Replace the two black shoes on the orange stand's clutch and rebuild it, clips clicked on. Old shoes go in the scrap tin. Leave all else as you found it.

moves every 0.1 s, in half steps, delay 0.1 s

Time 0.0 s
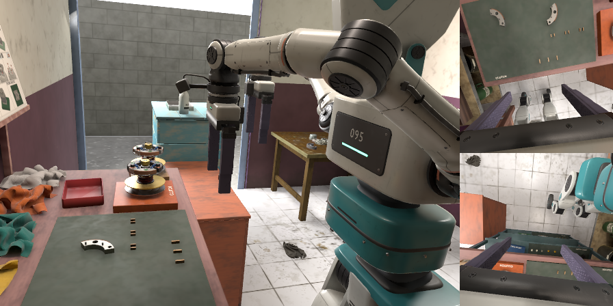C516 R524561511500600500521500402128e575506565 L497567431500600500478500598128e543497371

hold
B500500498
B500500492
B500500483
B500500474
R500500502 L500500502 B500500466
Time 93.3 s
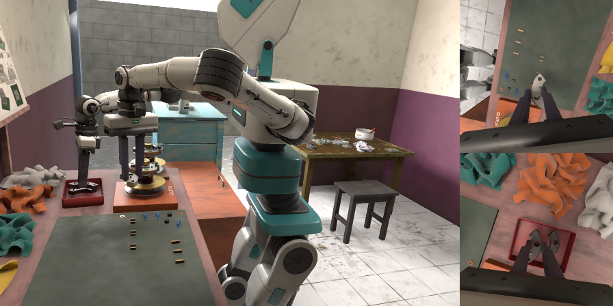C516 R383614519489599495454500589027e447535570 L439585469500600500421500438028e494508419

R500542498
R500534500
R500520500
R500512500
R500514500500500500510
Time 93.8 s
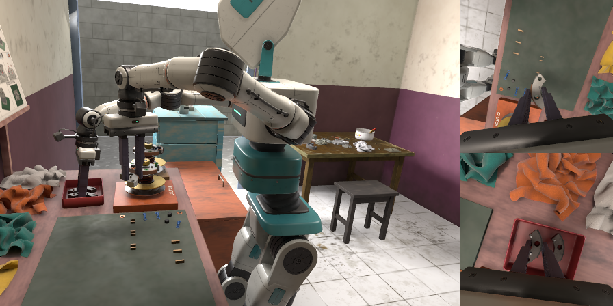C516 R382623518488599494455500589028e447541568 L439585469500600500421500438028e494508419

R502512500500500500508
R502508500
hold
hold
hold
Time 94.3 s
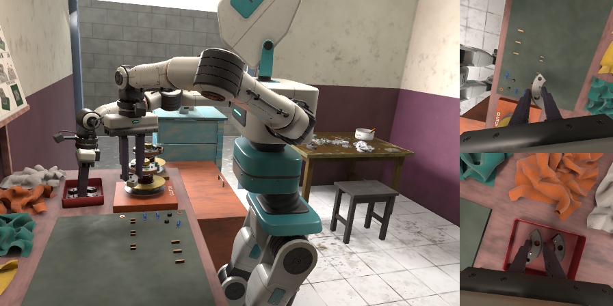C516 R382625518489599494455500589036e447542568 L439585469500600500421500438028e494508419

R500496500 L500498502
R500478500 L500492518
R498452500 L502486538e487482525
R500426502 L505486564
R501410506502500498500 L508490586
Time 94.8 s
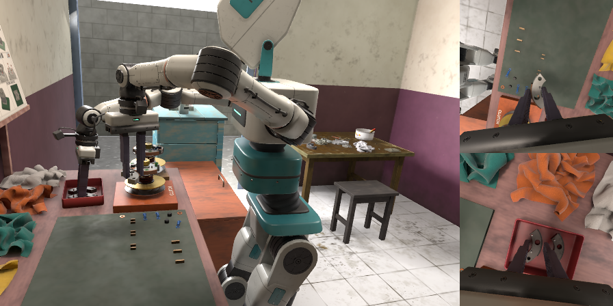C516 R382620518488599494455500589036e447539569 L439583473500600500421500438028e493507422

R502402510503500495500 L508494596
R505400515503500493500 L506496597
R508402529503500493500 L506498597e467488568
R510408545503500493500e506444527 L507498599e472488571
R514426565503500493500 L507500599e473492573
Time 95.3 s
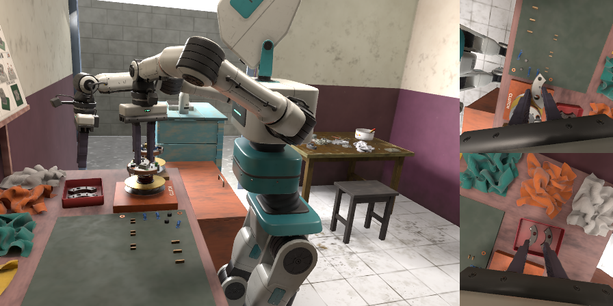C516 R383594522492600496455500589036e448526571 L441582498500600500421500438028e484503438

R517444582503500493500 L507502599e475498575
R520470596503500493500 L506506597e476504579
R523488601503500495500 L506510595e480508578
R523502601503500495500 L506520585e484512571
R520506596503500493500 L506528568e486516558
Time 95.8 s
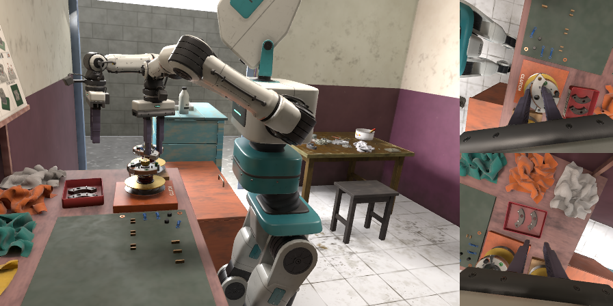C516 R388581545496600498454500589036e449514592 L442583525500600499421500438028e476503460

R515512572 L502530538e491514533
R510516547 L501526512
R507512523502500498500 L500514500
hold
L500500498500502500500
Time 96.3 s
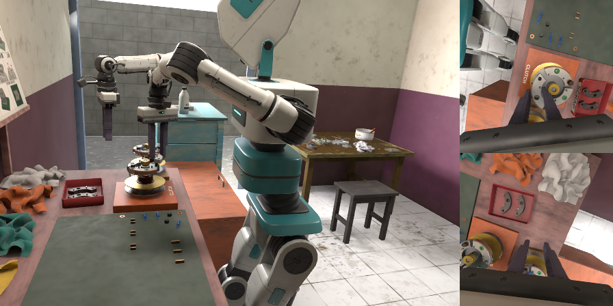C516 R391584562500600499454500589036e452513608 L443590535500600500421500438028e474506468

L500500500
hold
L500498500
hold
L500500498500502500500
L500502498500504500500
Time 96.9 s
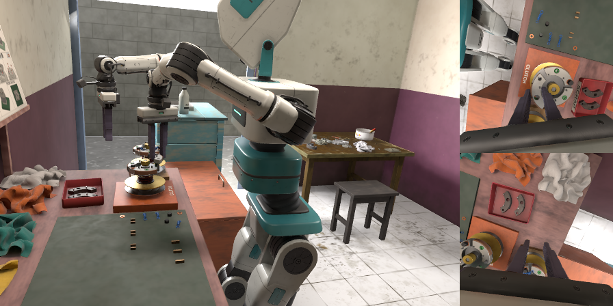C516 R391584562500600500454500589036e452513607 L443590535500600500421500439028e474506468

L502504498500504500500
L502506500
L500510500500502500500
L500514500
L500516500
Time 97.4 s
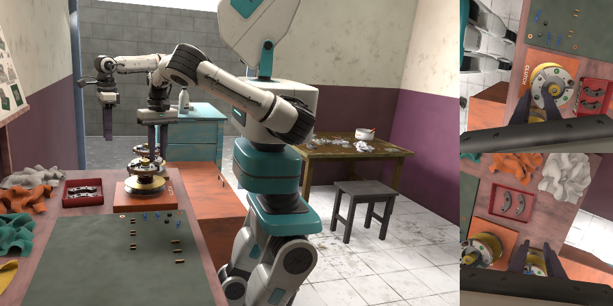C516 R391584562500600500454500589036e452513607 L443592535500600500419500441028e474507468

L500520500
L500522500
L500524500
L500526500
L500520500
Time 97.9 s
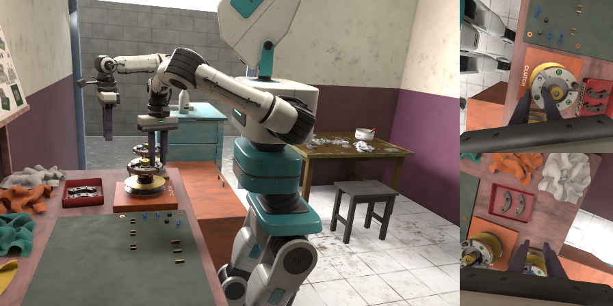C516 R391583562500600500454500589036e452513607 L443597535500600500419500442028e473510468

R498502500 L500516498
L500510498
L500504498
L500500498
L500500500500500500510
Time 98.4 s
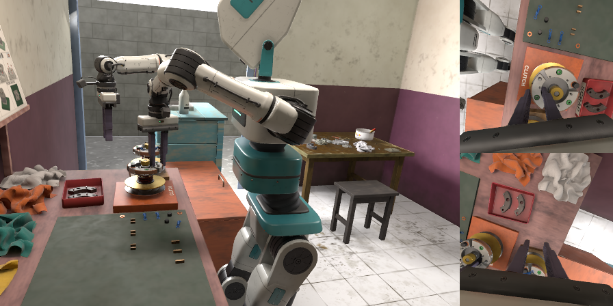C516 R391584562500600500454500589036e452513607 L443597535500600500419500442028e472510468

L500500500500500500506
hold
hold
hold
hold
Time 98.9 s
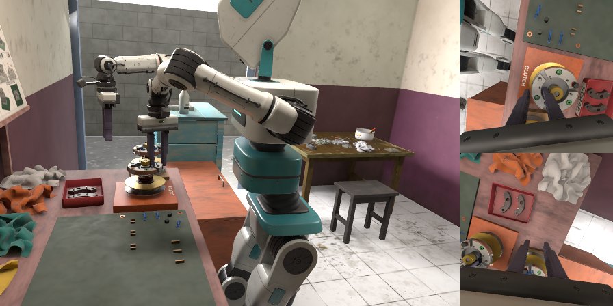C516 R391584562500600500454500589036e452513607 L443597535500600500419500442034e472510468

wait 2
L500476500
L500450498
L499426496500494500500
L501410494500486500510
L503400487500480500500
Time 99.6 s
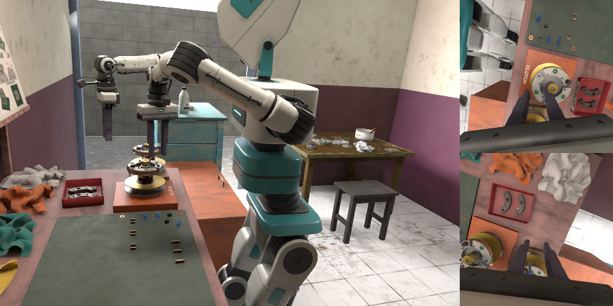C516 R391584562500600500454500589036e452513607 L443585534500600501421500439034e474506467

L505400476500476500500
L506406460500474498500e533452475
R504498497500500500488 L509412447500474498500
R518494486500502500500 L511422434498474500500
R535488470500504500500 L514432423498474500500
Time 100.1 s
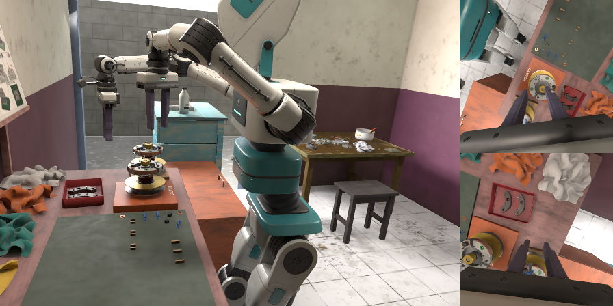C516 R392583562500600500455500589036e452513607 L445559524500600501437500422044e483493460

R557488451500506500500 L516446413500474498500
R577490439500508500500 L515456405500474498500
R584494433500510500500 L516468401500476498500
R586496431500510498500 L518476400498476500500
R585496429500508498500e507472476 L517484398498478500500e549498432
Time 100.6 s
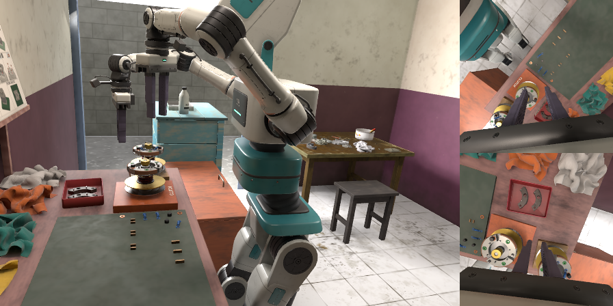C516 R410581547499600500461500592024e454508608 L449546499500600501458501409044e494488441

R584498431500508498500e508472470 L515488399500480498500e549504434
R584500433500508500500 L517494396500480498500e548512435
R584502433500508500500 L517498396498480498500
R584504431500508498500 L517500396498480500500
R584508431498508498500 L517502396498480500500
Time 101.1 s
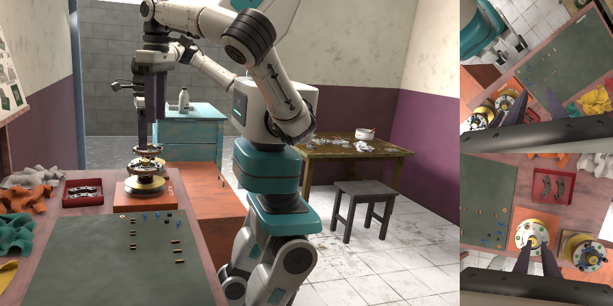C516 R434581528499600501468499595024e456500600 L454544471500600500476500403044e508490422

R584516431500508498500 L517502396500480498500
R582526434500510498500 L515500399500482498500e548526457
R579538436500510498500 L515502397498482500500e547524461
R574548442498510500500 L517504396498480500500e545530462
R565564448498512500500 L517506398498480500500e540532467
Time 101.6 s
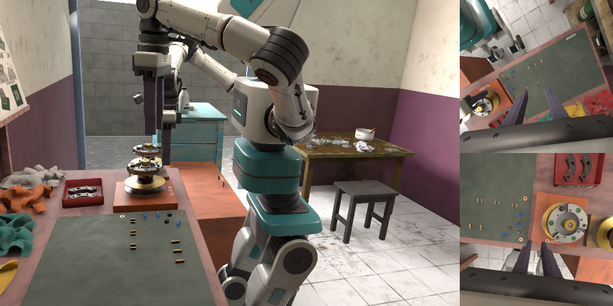C516 R456588510500600501477499597024e458497583 L459545442500600501495501400044e521498409

R556578454500512498500 L516508403498480500500e535530472
R544590464500510498500 L511510424498484498500
R531596473498510500500 L508512449500488498500
R519594484498508500500 L503508477
R509584492498506500500 L501502494498498500500
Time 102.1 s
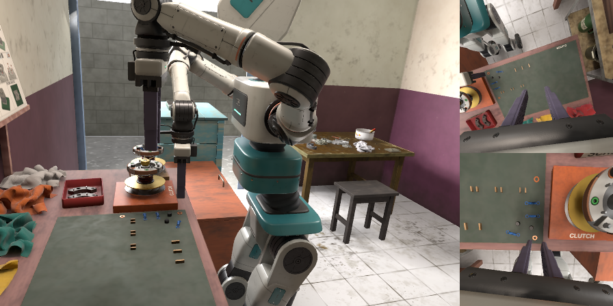C516 R469611500500600501487499599024e458504564 L462547422500600501510501400044e529506401

R504564497498504500500
R500542500
R500520500
hold
hold
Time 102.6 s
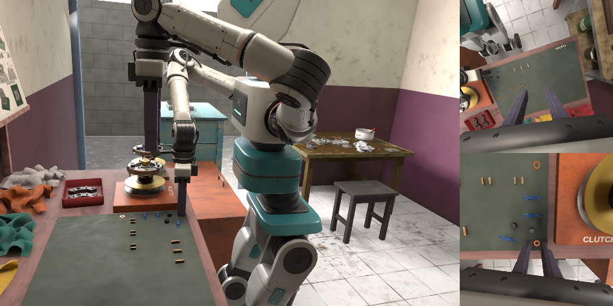C516 R469624499500600500489500599024e457511558 L462547422500600500510500401044e530506401

R500502502500500500476
hold
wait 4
R500498500
R500480500500502500500
R500454500500504500500
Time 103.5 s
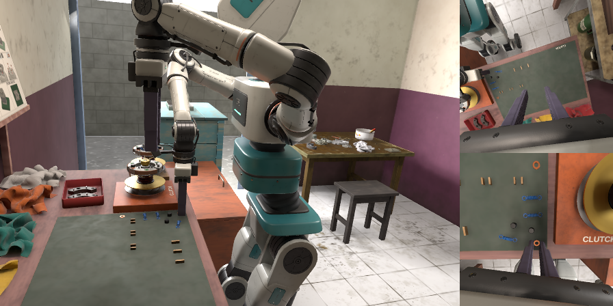C516 R470624499500600500490500599014e457511558 L462547422500600500510500401044e530506401

R496424503500508500500
R495406505502514500500
R490400512502518500500
R484400520500518500500
R472408532500518498500
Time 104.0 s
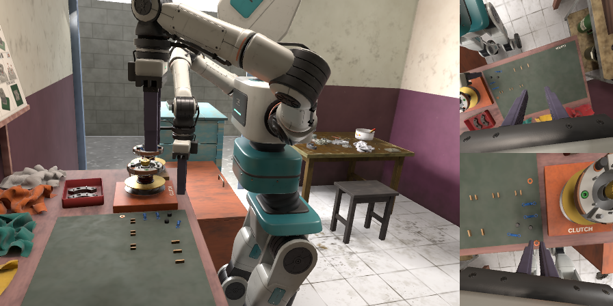C516 R468603501499600500500500600015e459500566 L462547422500600500510500401044e530506401

R460424545502520498500e511464563
R447452560502520500500e506476568
R438478572502518500500
R434498575500516500500
R441512568500514500500
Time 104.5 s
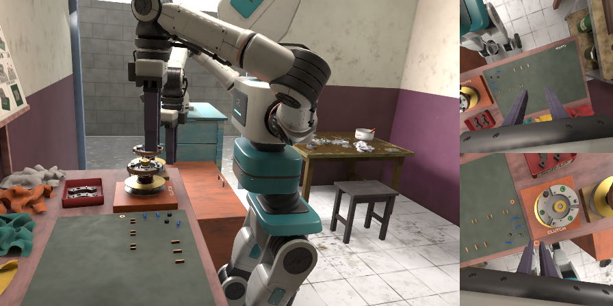C516 R456586515500600500518500598015e461493585 L462547422500600500510500401044e530507401

R463524547502510502500
R482530522502506502500
R493520506
R498508500500502500500
hold
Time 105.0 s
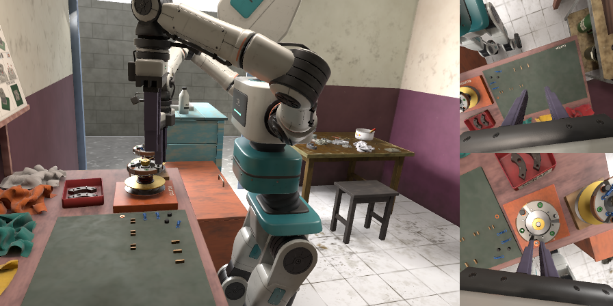C516 R447591525500600500526500597014e459495594 L462547422500600500510500401044e530506401

hold
R500504498
R500510498
R500514498
R500512500
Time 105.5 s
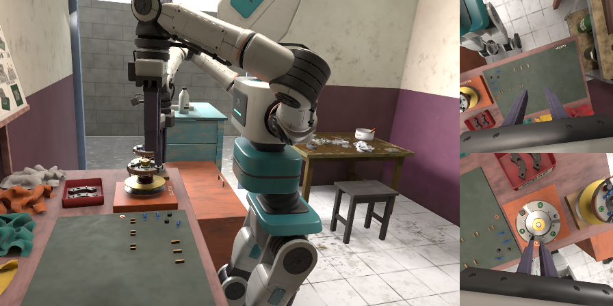C516 R447593525500600500526500596014e458496593 L462547422500600500510500401044e530506401

R500510500
R500506500500500500510
R500504500500500500507
hold
hold
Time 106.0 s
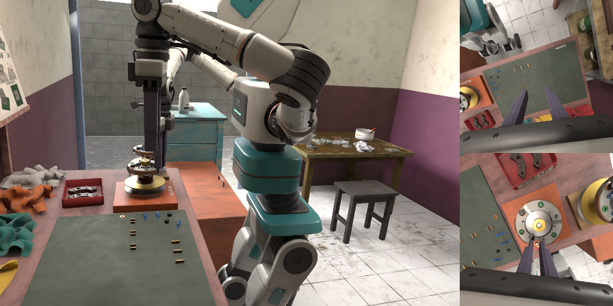C516 R447595525500600500526500596014e458497593 L462547422500600500510500401044e530506401

hold
hold
hold
hold
R500478500
R503460495
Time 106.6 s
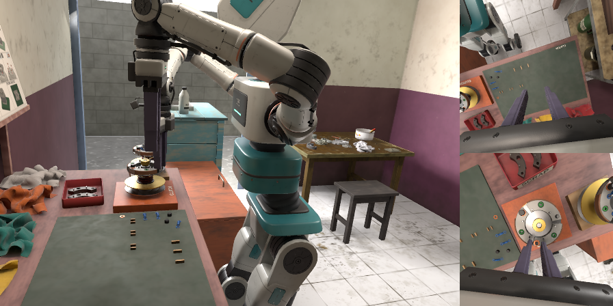C516 R447595525500600500526500596021e458497593 L462547422500600500510500401044e530506401

R513460475500500500503
R524468450
R534482429
R539494416
R541516416
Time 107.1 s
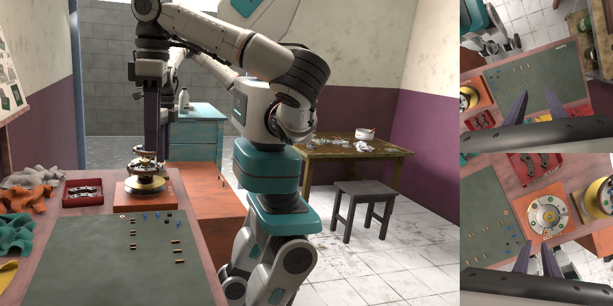C516 R452586515500600500526500596024e460493585 L462547422500600500510500401044e530506401

R536538421
R530562437
R521580455e501532436
R513592473
R507596484
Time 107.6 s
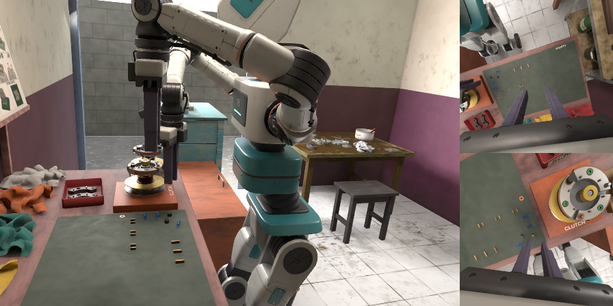C516 R461599496500600501526499596024e461499564 L462547422500600500510500401044e530507401

R504588491
R501574496e485546479
R500556498e480546494
R500538500e482540502
R500518500e491522504
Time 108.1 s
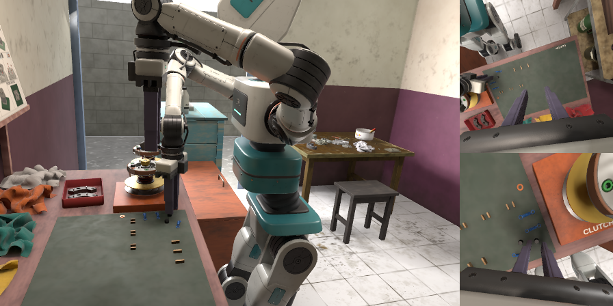C516 R462621494501600500526500597024e457512556 L462547422500600500510500400044e530506401

Re496506503
hold
hold
R500500500500500500475
hold
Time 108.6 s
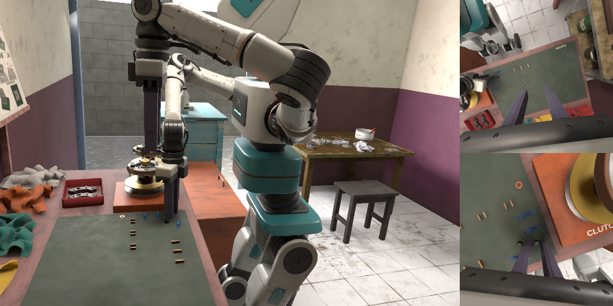C516 R462623494500600500526500596024e456515557 L462547422500600500510500401044e530506401

hold
hold
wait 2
R500496500
R500478500
R498454502
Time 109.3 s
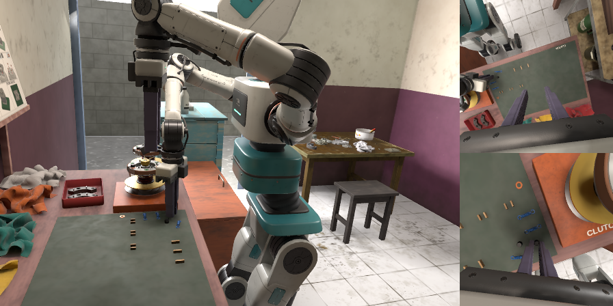C516 R462623494500600500526500596013e456515557 L462547422500600500510500401044e530506401

R499428504
R497408507
R493400514
R489402525
R482412541
